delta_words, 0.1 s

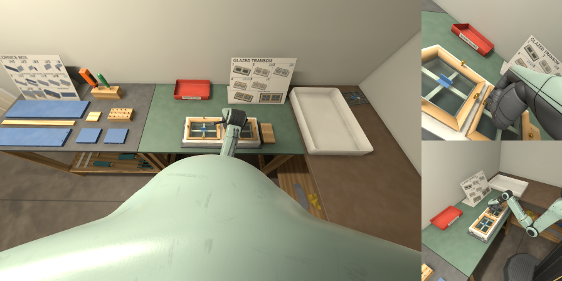R 88 704 483, 0 100 0, 0 0 100, 0, tips 27 52 97, 23 56 148, 8 53 90, -13 48 80. Base. Head 0 62. Camera 814, 0 88 47, 100 0 0

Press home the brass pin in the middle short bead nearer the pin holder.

R down 9 tipaway 0t500501499i500502500m500500501r500500500 B500500500
